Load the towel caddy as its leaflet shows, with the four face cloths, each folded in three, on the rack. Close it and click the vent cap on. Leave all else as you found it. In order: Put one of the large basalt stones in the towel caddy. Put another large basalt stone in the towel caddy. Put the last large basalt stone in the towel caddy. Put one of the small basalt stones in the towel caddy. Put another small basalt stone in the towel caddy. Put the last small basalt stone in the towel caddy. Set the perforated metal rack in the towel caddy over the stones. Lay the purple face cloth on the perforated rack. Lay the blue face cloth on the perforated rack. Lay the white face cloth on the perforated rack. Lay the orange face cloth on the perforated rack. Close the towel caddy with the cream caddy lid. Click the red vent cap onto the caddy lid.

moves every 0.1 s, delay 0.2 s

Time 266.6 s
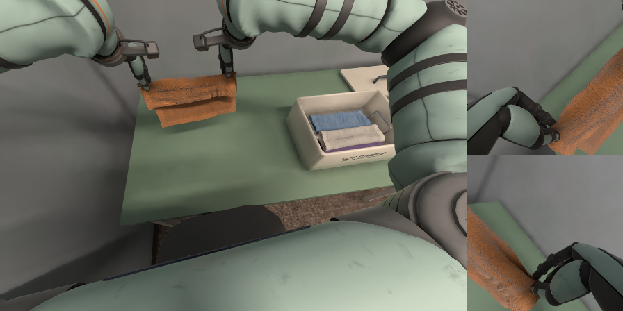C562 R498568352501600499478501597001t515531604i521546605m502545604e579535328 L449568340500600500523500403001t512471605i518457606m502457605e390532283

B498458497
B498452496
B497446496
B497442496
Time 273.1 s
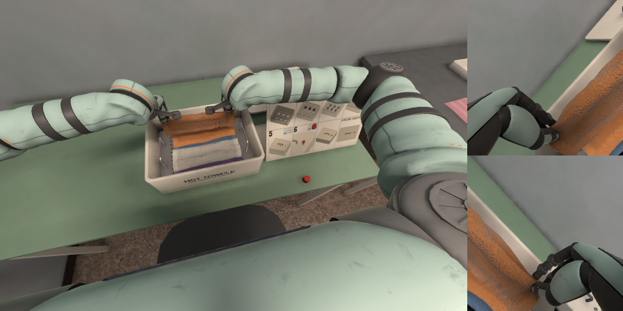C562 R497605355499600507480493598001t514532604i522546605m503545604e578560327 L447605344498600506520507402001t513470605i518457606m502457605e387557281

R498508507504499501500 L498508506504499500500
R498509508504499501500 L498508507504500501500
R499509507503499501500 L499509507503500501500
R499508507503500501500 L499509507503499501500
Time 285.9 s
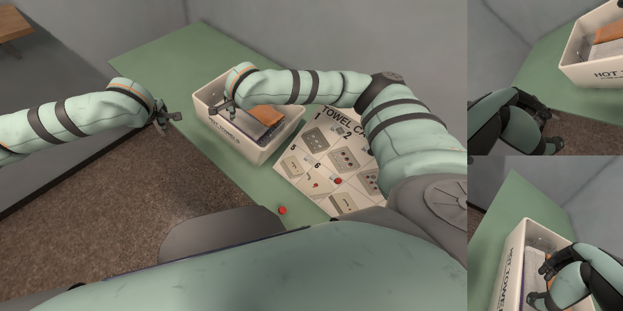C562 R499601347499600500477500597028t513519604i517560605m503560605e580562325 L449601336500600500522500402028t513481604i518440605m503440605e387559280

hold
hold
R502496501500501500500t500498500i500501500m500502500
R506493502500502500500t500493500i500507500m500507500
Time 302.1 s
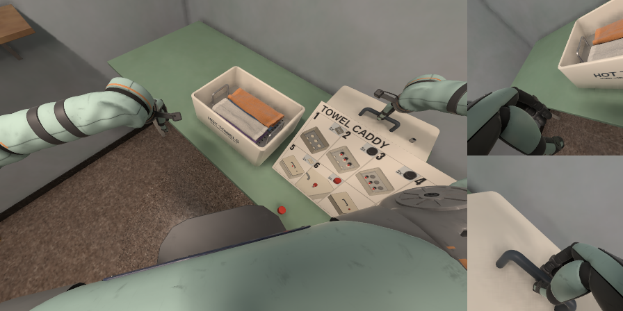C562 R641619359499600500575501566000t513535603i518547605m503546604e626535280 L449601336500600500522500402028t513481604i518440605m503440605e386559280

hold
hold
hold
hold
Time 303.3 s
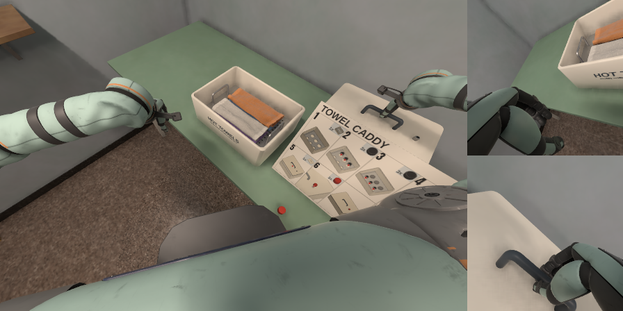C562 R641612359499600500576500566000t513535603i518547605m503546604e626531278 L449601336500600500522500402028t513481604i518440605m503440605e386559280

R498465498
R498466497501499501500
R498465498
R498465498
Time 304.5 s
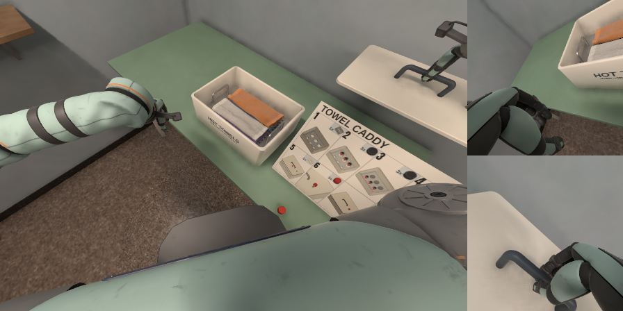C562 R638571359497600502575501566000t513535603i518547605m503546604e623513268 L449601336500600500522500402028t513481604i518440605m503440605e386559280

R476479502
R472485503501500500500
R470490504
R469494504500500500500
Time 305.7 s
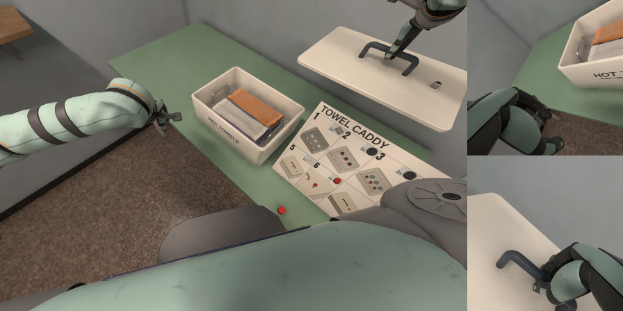C562 R601563366497600503575501567000t513535603i518547605m503546604e623527284 L449601336500600500522500402028t513481604i518440605m503440605e386560280

R469497504
R468496504
R468496503
R469497503
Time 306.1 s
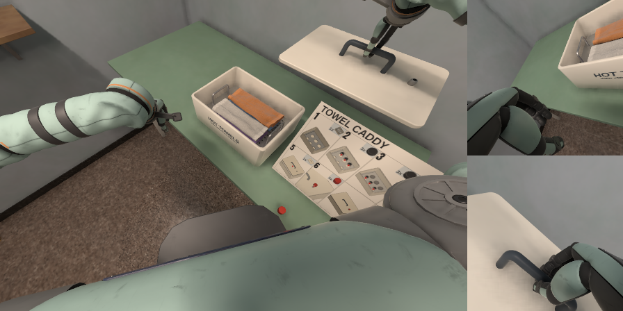C562 R588563368497600503575501567000t513535603i518547605m503546604e619533295 L449601336500600500522500402028t513481604i518440605m503440605e386559280

R469497504
R469496504
R469496504
R469497503
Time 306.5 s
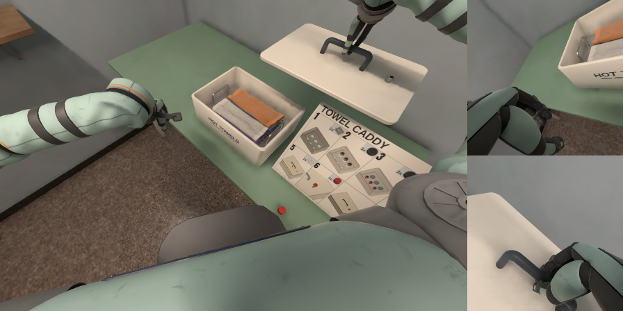C562 R574563371497600503575501567000t513535603i518547605m503546604e613535304 L449601336500600500522500402028t513481604i518440605m503440605e386559280

R469497503
R469496504e478492519
R469496504e478490517
R469496503e478489516
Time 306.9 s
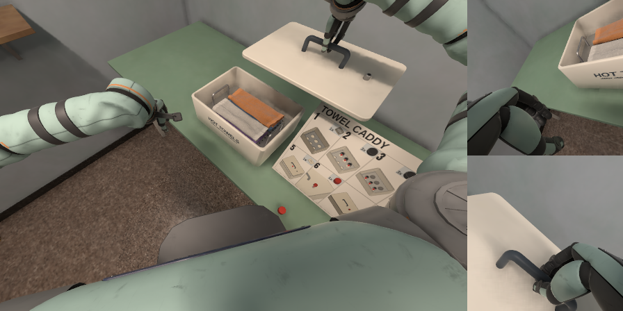C562 R561563373497600502575501567000t513535603i518547605m503546604e604533313 L449601336500600500522500402028t513481604i518440605m503440605e386559280

R469496503e477489515
R469496504e475489514 Le501500501
R469496504e473492514
R469496503e474492512
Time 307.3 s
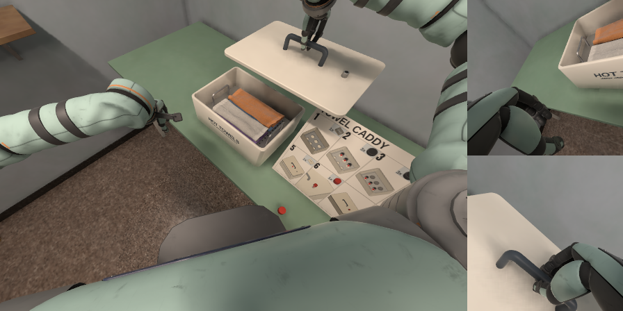C562 R547564376497600502575501567000t513535603i518547605m503546604e594528319 L449601336500600500522500402028t513481604i518440605m503440605e386559280

R470495504e474490510
R470496504
R470497503
R470498503e471497509
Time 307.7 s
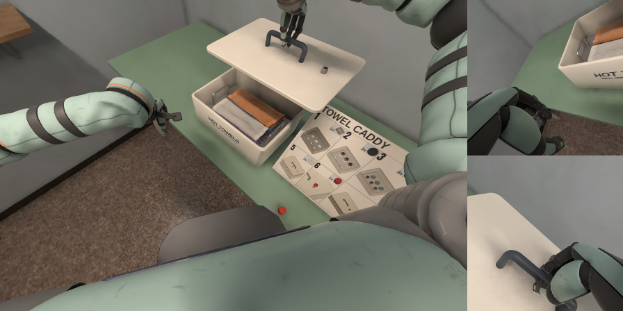C562 R534563378497600502575501567000t513535603i518547605m503546604e582524324 L449601336500600500522500402028t513481604i518440605m503440605e387559280

R470502503e472497507
R472506503e472500507
R477513502
R482519501
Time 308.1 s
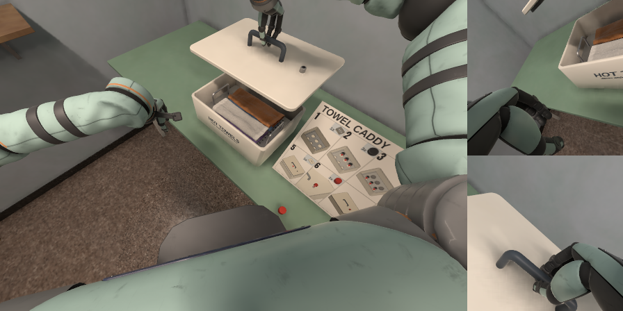C562 R520566381497600502575501567000t513535603i518547605m503546604e570523327 L449601336500600500522500402028t513481604i518440605m503440605e387559280

R489524499
R496526498t504524487i498479488
R499527498
R501527497
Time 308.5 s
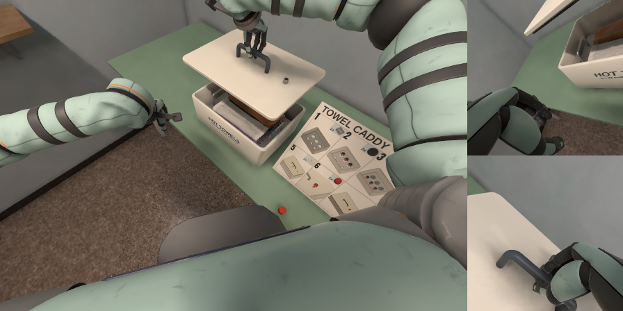C562 R515577381497600502574501567000t513535603i518547604m503546604e565529329 L449601336500600500522500402028t513481604i518440605m503440605e387559280

R501527497
R501526497
R501523497
R501519498
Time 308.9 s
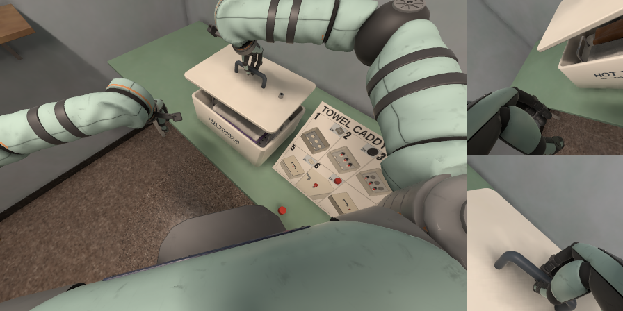C562 R515591381497600502575501567000t512535603i518546604m503546604e565537330 L449601336500600500522500402028t513481604i518440605m503440605e387559280

R501513498e498515501
R500506498
R500501498
hold
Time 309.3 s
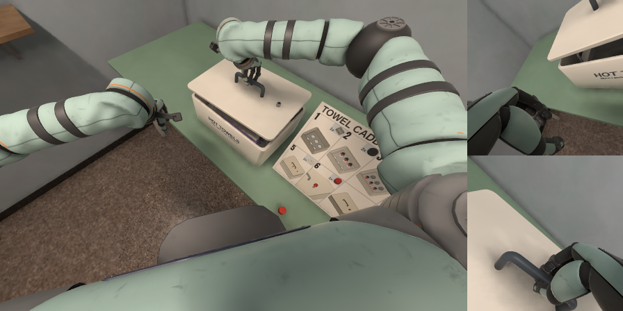C562 R515599381496600502575501567000t512535603i518546604m503546604e565542331 L449601336500600500522500402028t513481604i518440605m503440605e387559280

hold
hold
hold
hold
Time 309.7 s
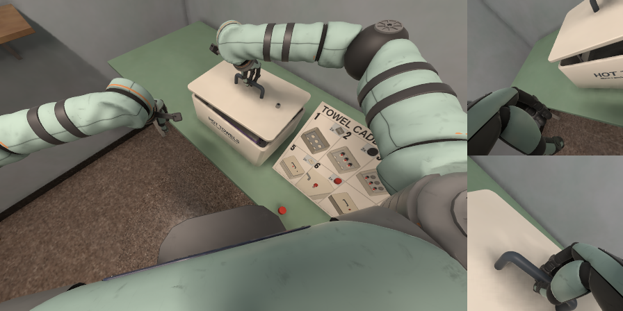C562 R515599381496600503574501567000t512535603i518545604m503546604e565543331 L449601336500600500522500402028t513481604i518440605m503440605e387559280

R502496498
hold
hold
hold
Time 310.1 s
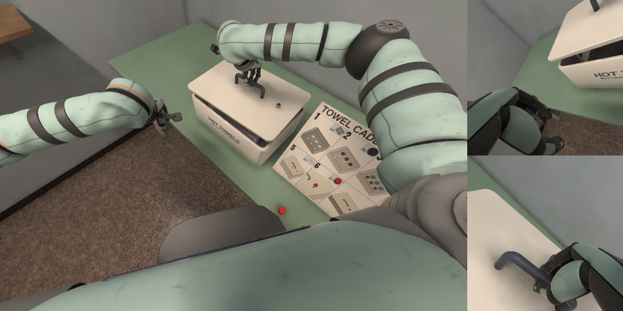C562 R515599381496600503575501567000t512535603i518545604m503546604e566543331 L449601336500600500522500402028t513481604i518440605m503440605e387559280

R500497499500501500500
R500498499
R500500498t506524487i498480489m501493496
R500502498501501500500
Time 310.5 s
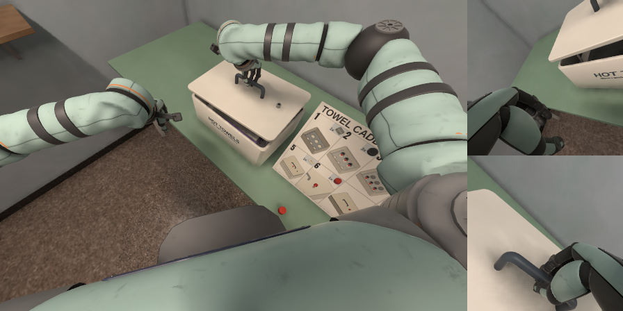C562 R515599381496600502575501566000t512535603i518545604m503546604e565543331 L449601336500600500522500402028t513481604i518440605m503440605e387559280

R500503498501502500500
R501503498500502500500
R501503498500502500500
R500503498500502500500
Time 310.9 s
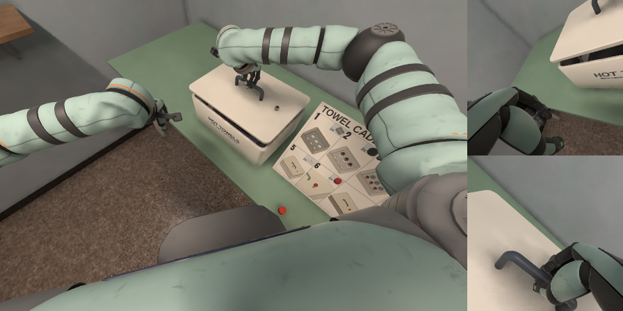C562 R515602381497600503576501564000t513535603i518546604m504546604e565544331 L449601336500600500522500402028t513481604i518440605m503440605e387559280

R500503498500502500500
R500502497
R500500498501501500500
R500499498
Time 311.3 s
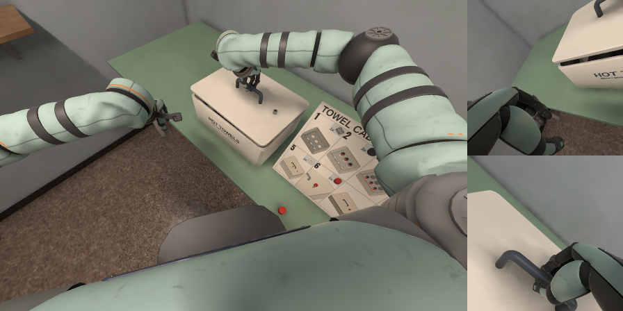C562 R515605380497600503578501562000t513535603i518546604m504546604e564546331 L449601336500600500522500402028t513481604i518440605m503440605e387559280

hold
hold
hold
hold
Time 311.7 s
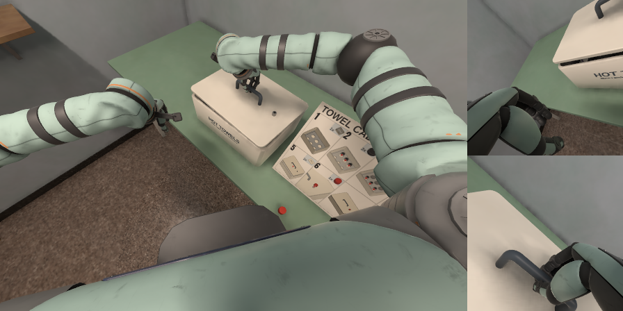C562 R515606380497600504579500562000t513535603i518546604m504546604e564546331 L449601336500600500522500402028t513481604i518440605m503440605e387559280

hold
hold
hold
hold
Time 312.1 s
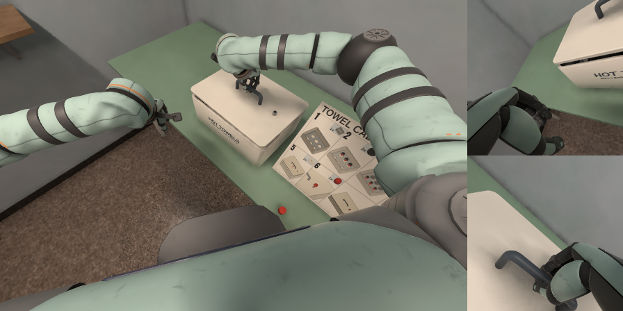C562 R515606380497600504579500562000t513535603i518546604m504546604e564546331 L449601336500600500522500402028t513481604i518440605m503440605e387559280

R501497498500499500500
hold
hold
R500496499500499500500
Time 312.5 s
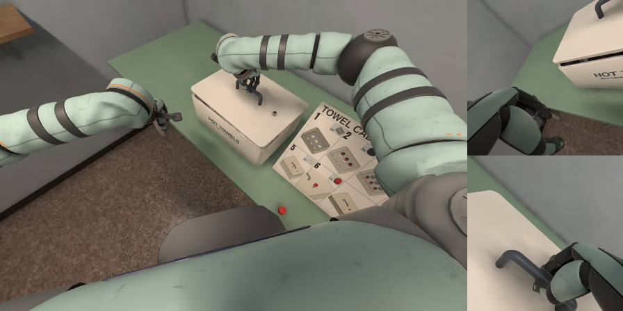C562 R515606380497600503578501563000t513535603i518546604m504546604e564546331 L449601336500600500522500402028t513481604i518440605m503440605e387559280

hold
R500497498
R500497498500499500500
R500497498
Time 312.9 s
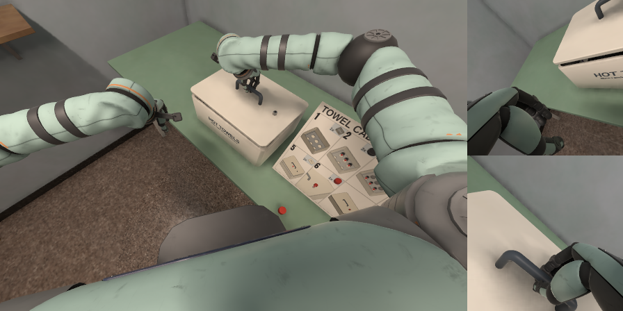C562 R515606380497600503577501563000t513535603i518546604m504546604e564546331 L449601336500600500522500402028t513481604i518440605m503440605e387559280

R500497498500499500500
hold
hold
hold
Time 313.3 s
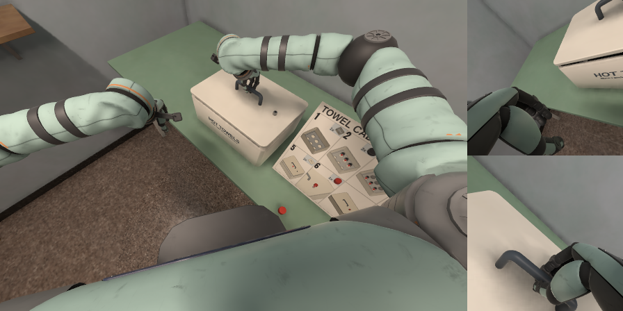C562 R515606380496600503577501564000t513535603i518546604m504546604e564546331 L449601336500600500522500402028t513481604i518440605m503440605e387559280

hold
hold
hold
R501496499500499500500
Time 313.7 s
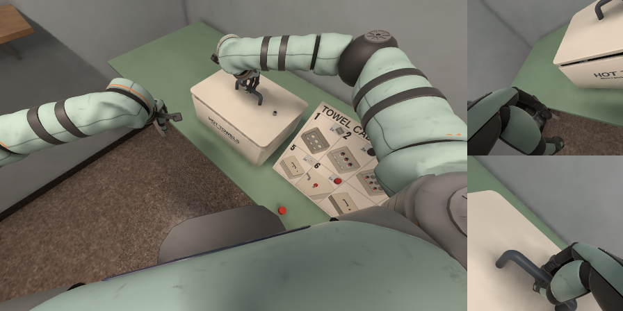C562 R515606380496600503577501564000t513535603i518546604m504546604e564546331 L449601336500600500522500402028t513481604i518440605m503440605e387559280

hold
R500497498
hold
hold
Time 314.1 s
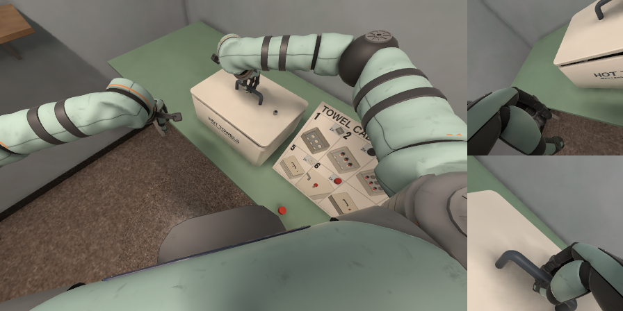C562 R515606380496600503576501565000t513535603i518546604m504546604e565547331 L449601336500600500522500402028t513481604i518440605m503440605e387559280

hold
hold
hold
hold
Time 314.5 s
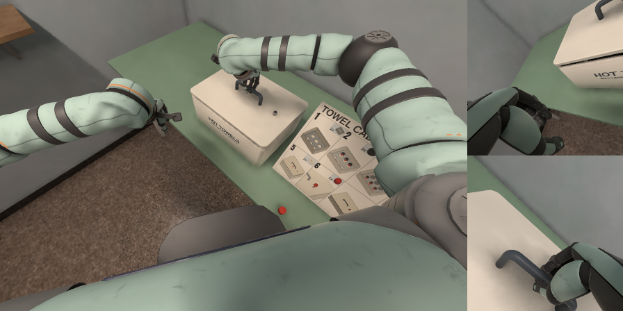C562 R515606380496600503576501565000t513535603i518546604m504546604e565547331 L449601336500600500522500402028t513481604i518440605m503440605e387559280

hold
R501497498500501500500
hold
hold
